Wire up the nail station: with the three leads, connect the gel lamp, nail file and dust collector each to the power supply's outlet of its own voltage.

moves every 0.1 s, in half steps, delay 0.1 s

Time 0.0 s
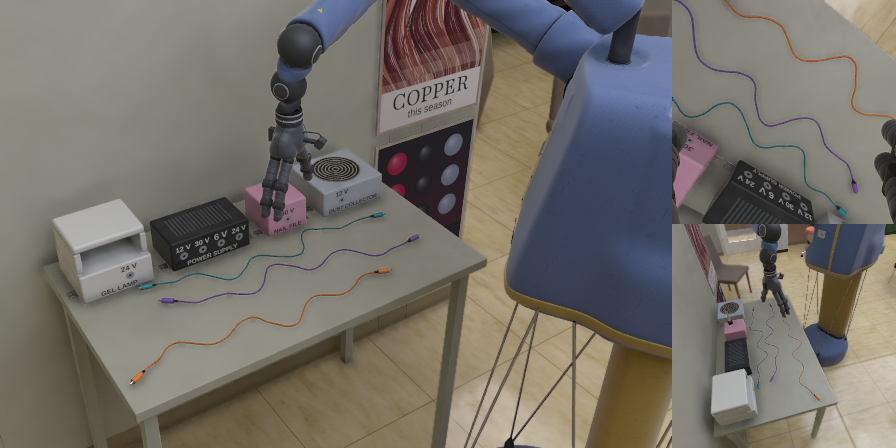C534 R474747651500600501458501409152t500408677i515590678m485590678e540627731

R501498498
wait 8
R501498496t500501500i500499500m500499500
R496500495t500509500i500491500m500491500e496496492
R492504494t500512500i500488500m500488500e495490486
Rt500511499i500489499m500489499e497492490
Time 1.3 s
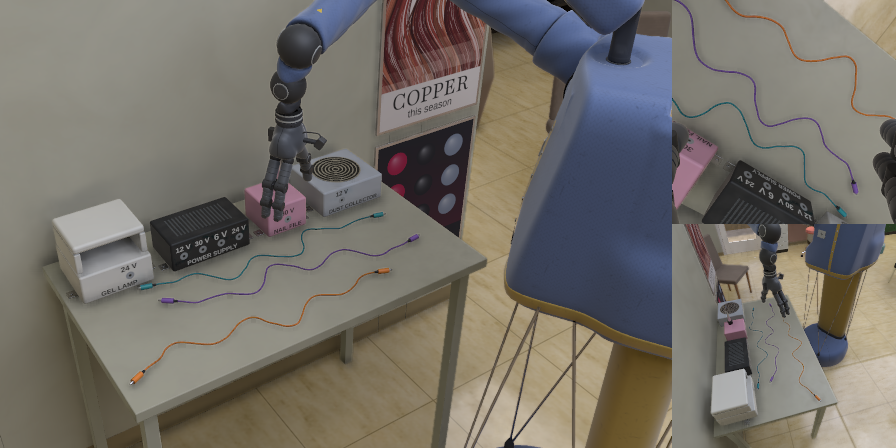C534 R474747651500600500458501409152t500411677i515587679m485587679e539627730

Rt500508499i500490499m500490499
Rt500506500i500489500m500489500
Rt500506500i500488500m500488500
Rt500506500i500488500m500488500
Rt500507500i500488500m500488500
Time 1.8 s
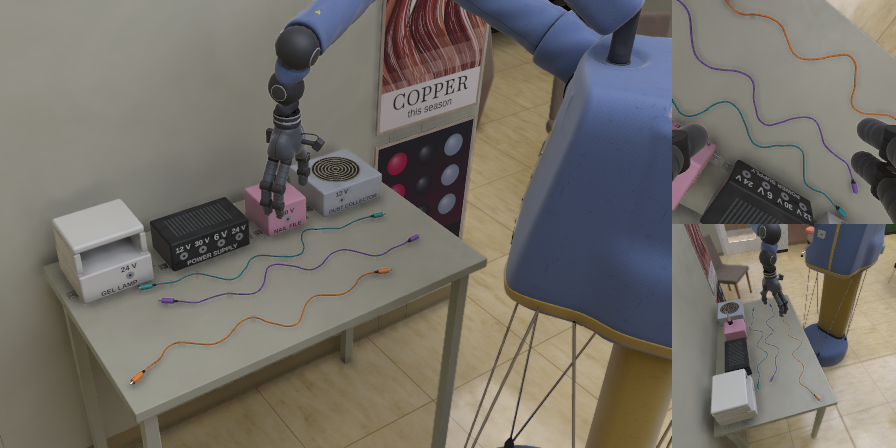C534 R473747651500600500458501409119t500426677i515567678m485567678e539625729

R502496494t500508500i500488500m500488500
Rt500509500i500488500m500488500
R502496494t500509500i500488497m500488497
Rt500509500i500488491m500488491
Rt500510500i500487484m500487484
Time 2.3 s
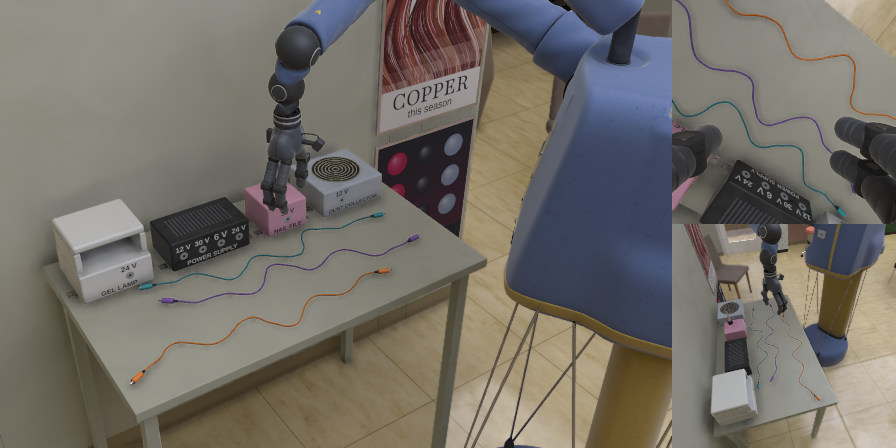C534 R473747650500600500458501409087t500439677i515548677m485548677e539625729

Rt500510500i500488486m500488486
Rt500511494i500489491m500489491
Rt500512488i500497497m500497497
Rt500512484i500496499m500496499
Rt500512488
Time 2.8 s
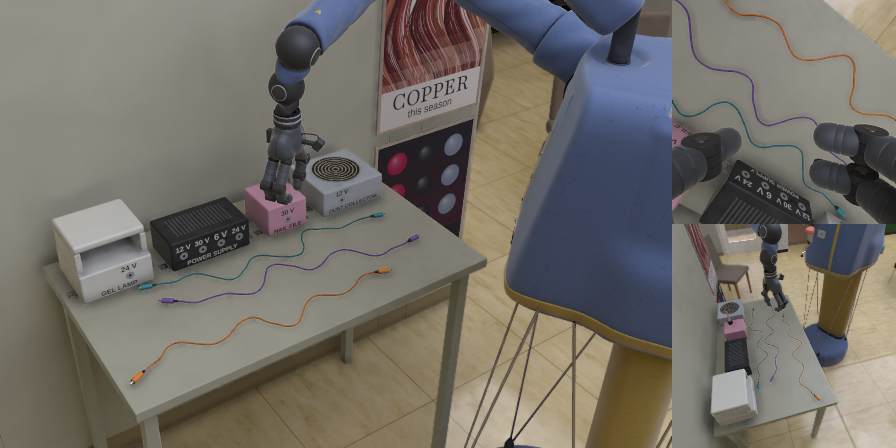C534 R473747650500600500458501409051t500456671i515530660m485530660e539625729

Rt500509493 B500502500
Rt500503502 B500509501
Rt500500503i500494498m500494498 B500518502
Rt500499499i500499500m500499500 B500528504
Rt500504497 B500537505
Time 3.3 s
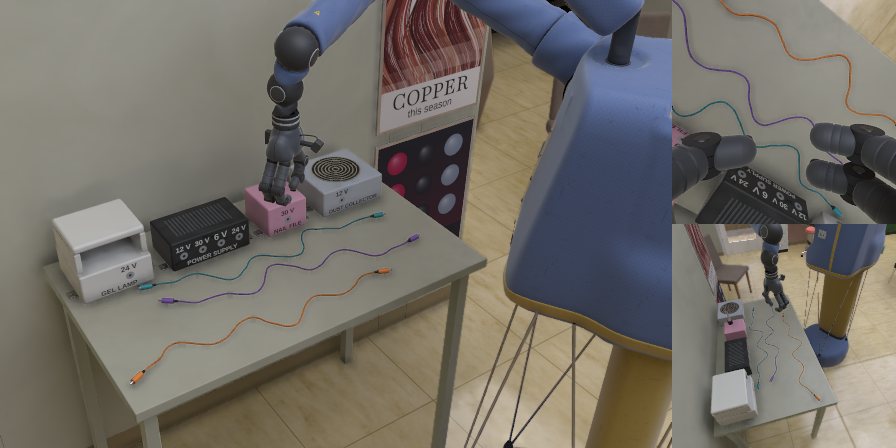C534 R472747647500600500459500409037t500468661i515527659m485527659e537625725

R499498494t500503498i500503501m500503501 B500546506
B500553507
B499559508
B499564508
B499569508
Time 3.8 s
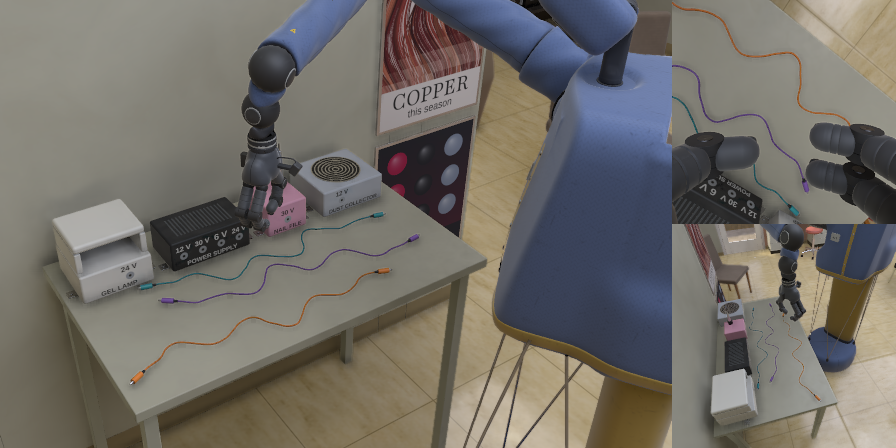C534 R461747620500600500461501408035t500470659i515528660m485528660e524625700

B500572509
B500573510
B499572510
B499570509
B500567509
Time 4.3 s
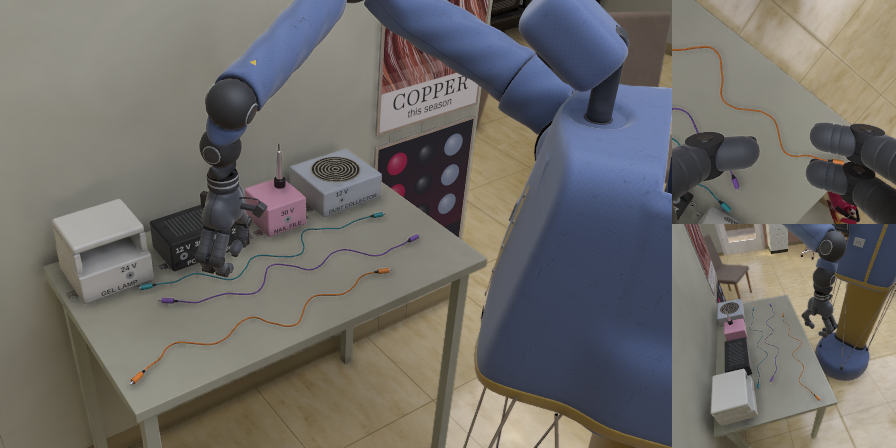C534 R445747581501600501464501407035t500470659i515528660m485528660e506625663

B500563508
B499557507
B499550506
B500542506
B500534505
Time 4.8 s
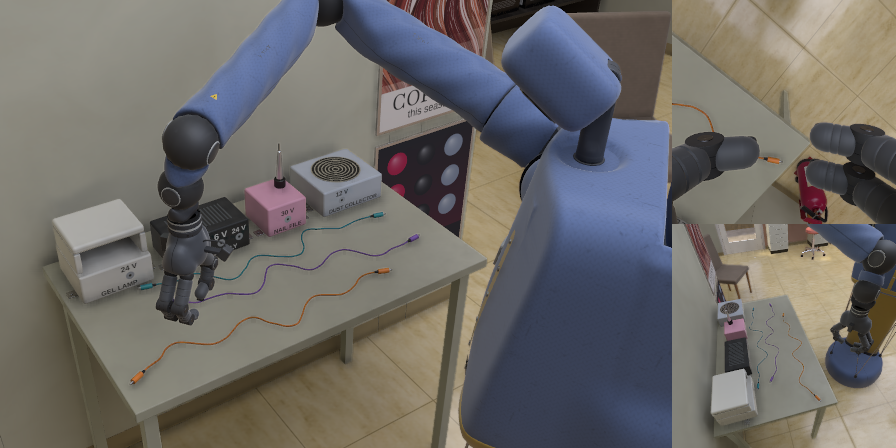C534 R433747547500600501466501406035t500470659i515528660m485528660e492625631

B500524503
B500514502
hold
hold
hold
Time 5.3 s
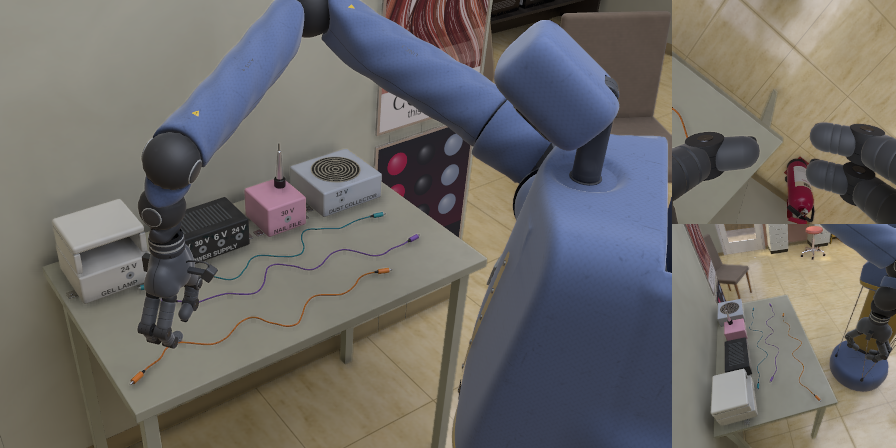C534 R429747534500600501467501405035t500470659i515528660m485528660e487625619

hold
hold
R495506514
R491514538
R485526569500498500500
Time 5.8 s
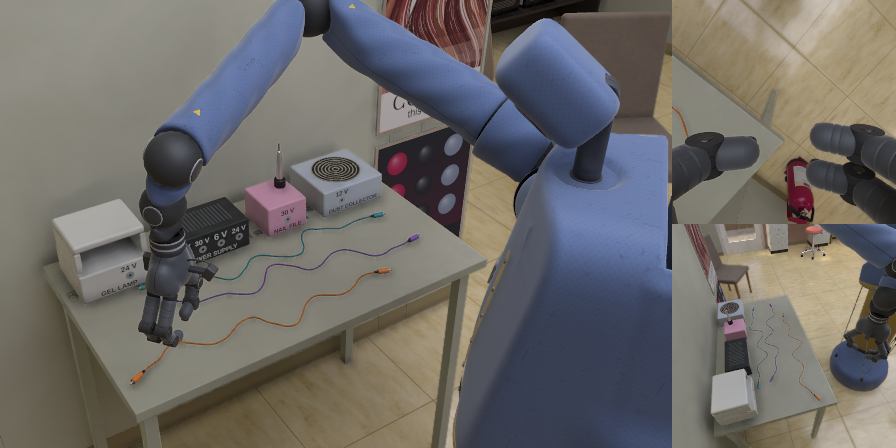C534 R429748536500600501468501405035t500470659i515528660m485528660e487625620

R480534588
R476542603500494500500e526526555
R473546610500492500500e528524555
R471546616502492501500e526528551
R472546615502492501500e525534550
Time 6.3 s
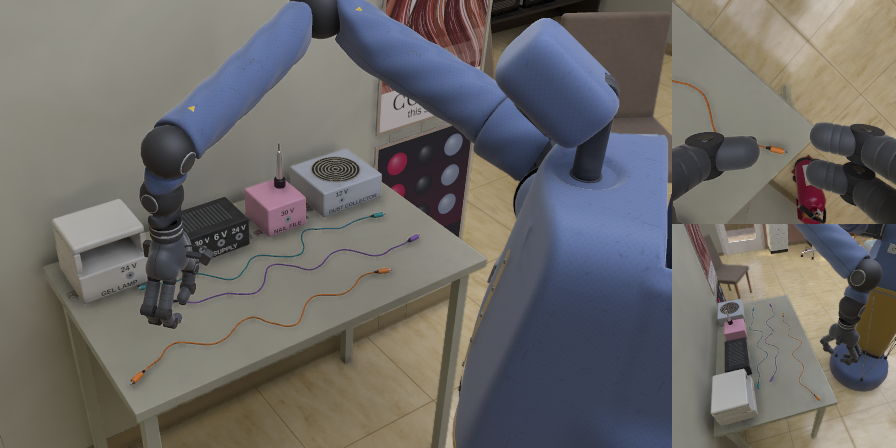C534 R423757560501600500471500404035t500470659i515528660m485528660e493631632

R471546616500490503500e525534547
R472546618500490503500e524530541
R472546618502490501500e519530535
R472546615502492501500e514532528
R471546616502492501500e512536527
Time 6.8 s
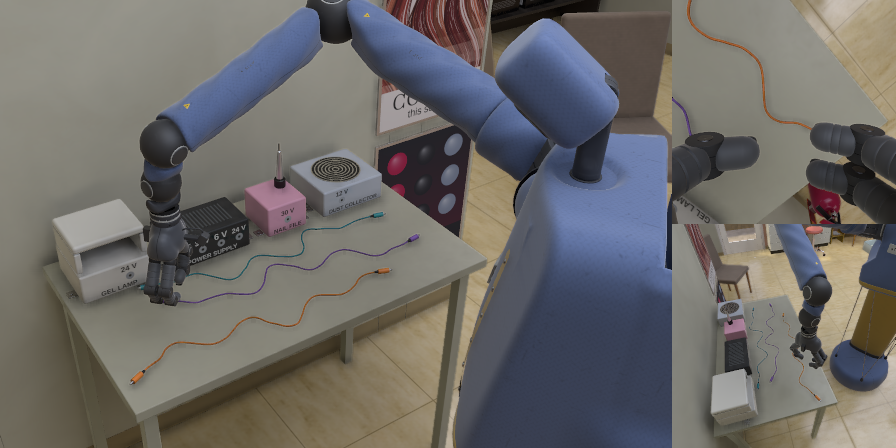C534 R416770591501600499480500402035t500470659i515528660m485528660e500638644

R472548615503490502500e511552529
R472558608503490502500e510568530
R477570598500492503500
R480580578502494501500
R486580557502496501500e491574505
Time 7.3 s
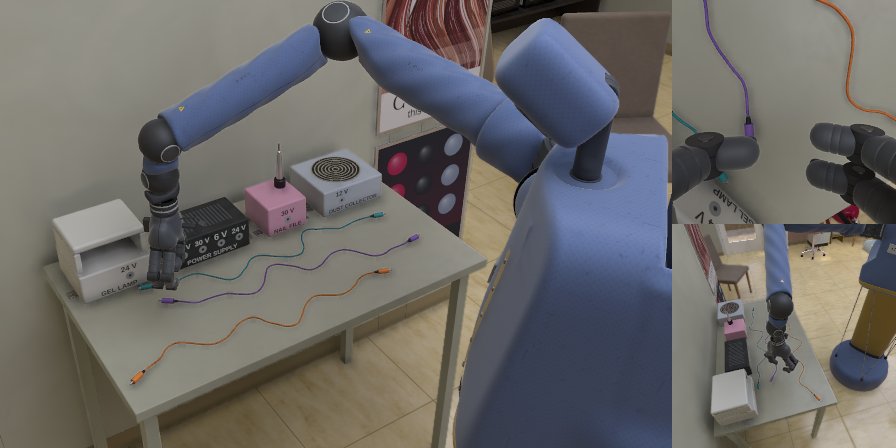C534 R409786620501600499488500401035t500470659i515528660m485528660e503651651

R491568531e492572504
R497548518e498560506
R501524506e496532499
Re497512498
hold
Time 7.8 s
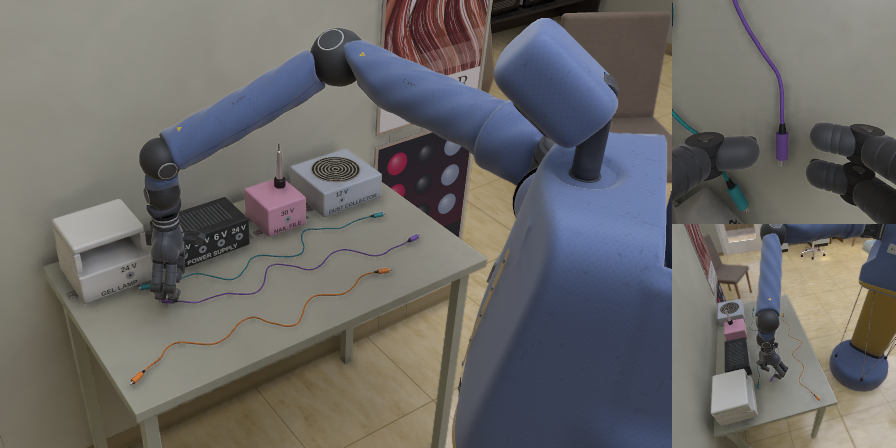C534 R407802630501600500490500401035t500470659i515528660m485528660e502664652

hold
hold
hold
R498506499502498501500
R497514498
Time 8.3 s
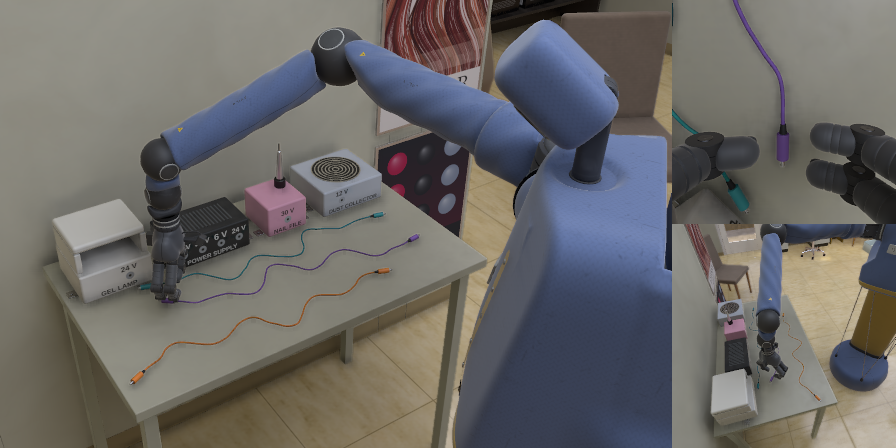C534 R407802630500600500490500401035t500470659i515528660m485528660e502664652

R497522498500496500500
R494526498500496500500t500505500i500496500m500496500
R494530498500496500500t500506500i500495500m500495500
R497530498500496500500i500495500m500495500
R500528497t500501499i500499500m500499500
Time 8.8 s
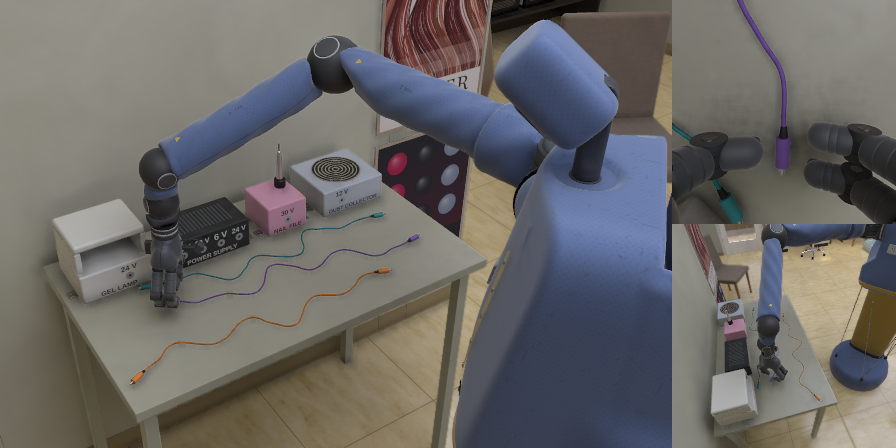C534 R405808630500600500493500400028t500474659i515525660m485525660e499668650

R501522498t500505497i500496498m500496498
R501516498t500499500i500499500m500499500
R501512498t500503499i500495499m500495499
Rt500499501i500500501m500500501
Rt500502500i500498500m500498500
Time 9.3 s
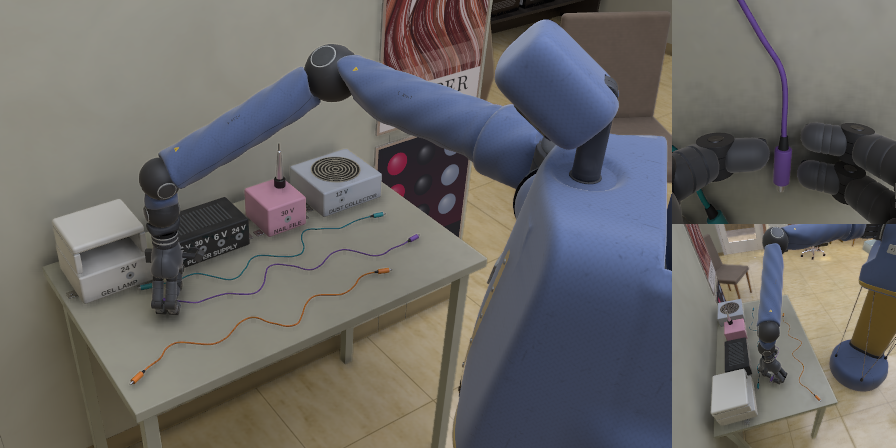C534 R405813630500600500494500400020t500478657i515521658m485521659e498672649

Rt500507498i500495499m500495499
Rt500512495i500490497m500490497
Rt500512495i500490497m500490497
Rt500509497i500492498m500491498
Rt500508497i500492498m500492498
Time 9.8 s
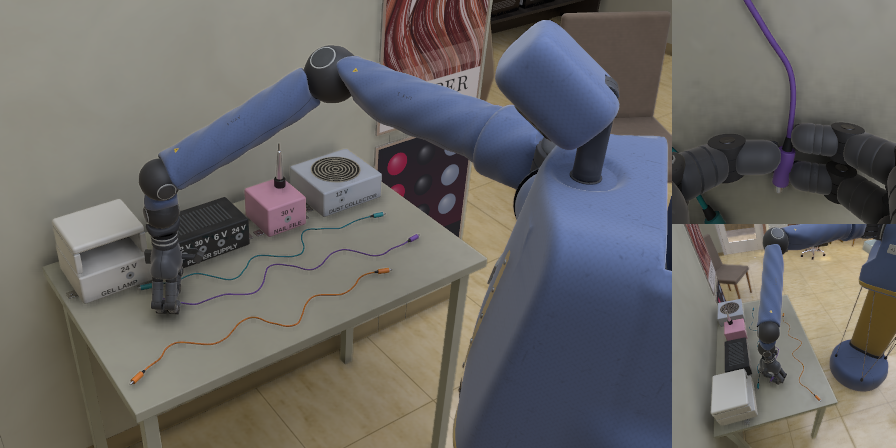C534 R405814630500600500494500400005t500486654i515514656m485514656e498673649

Rt500509496i500492498m500491498
Rt500510496i500491497m500490497
Rt500510495
R504502501t500510495i500490496m500489496
R512488504
R518468509502502501500
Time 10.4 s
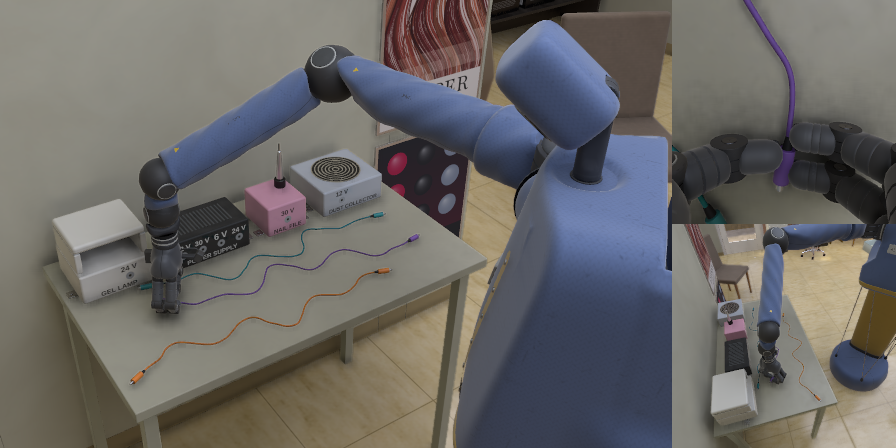C534 R405814630500600500494500400004t500487656i515513658m485514658e498672649

R531442516502518501500t500512494i500490496m500489495
R543428523500536500500e544468541
R562442538498556499500e558482552
R576470549498568499500t500512493i500489495m500488495e567498557
R584494555498572499500e578518563
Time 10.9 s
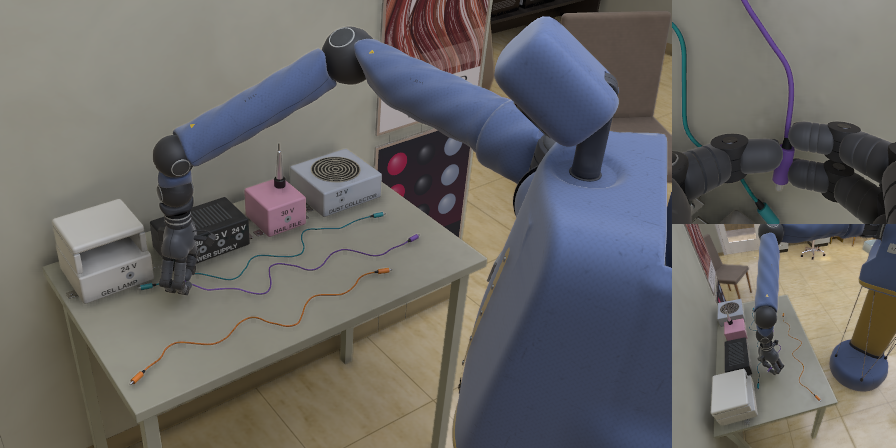C534 R414801636499600500471500404003t500487657i515513659m485514659e509665659

R580502557498570499500e578524560
R558508565500560497500t500513493i500488494m500487494e555526540
R529512568501544498500e530524520
R500512558501524498500e505522504
R484504543500508500500e491508495
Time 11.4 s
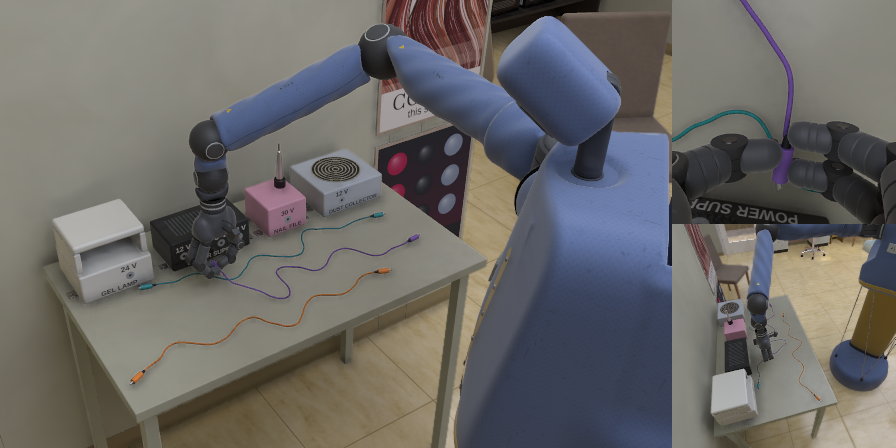C534 R430803652500600500424500434003t500487658i515512660m485513660e526670672

R487502520t500514491i500488493m500487493e486506492
Re492508497
hold
hold
hold
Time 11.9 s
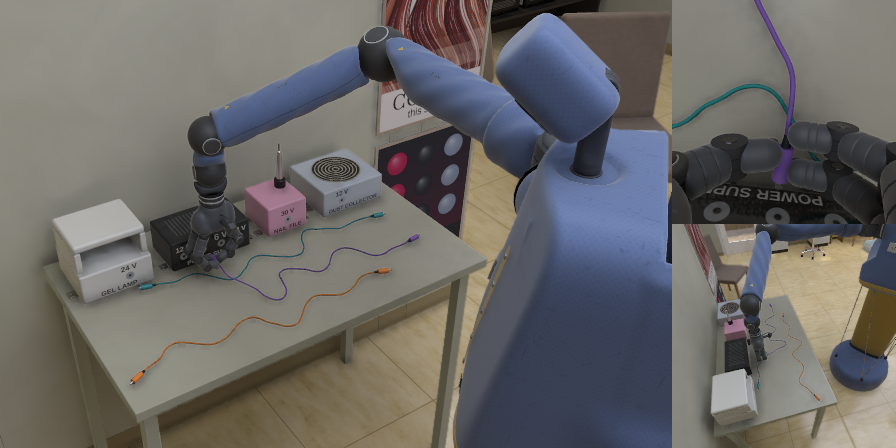C534 R428804658500600500422500437003t500487658i515512660m485513660e526670672

hold
hold
R501496496
hold
hold
hold
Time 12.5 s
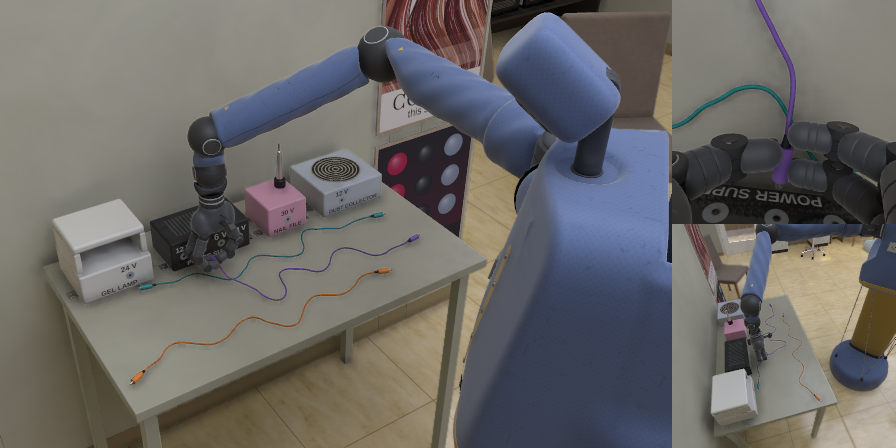C534 R428804658500600500422500437003t500487658i515512660m485513660e526671672

R500498500
R498498503
R494496505
R494496505
R495496506498500499500
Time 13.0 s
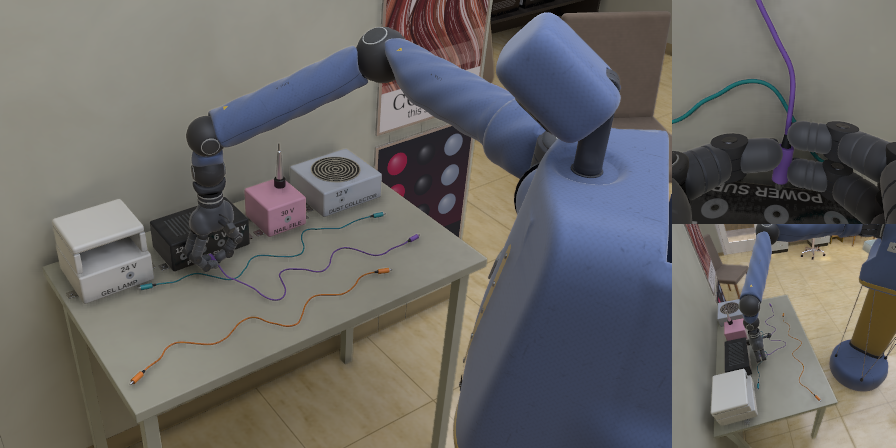C534 R427804659500600500422500437003t500487658i515512660m485513660e525671671

R495496506
R494496508
R495496506
R495496506
R494496505498498499500
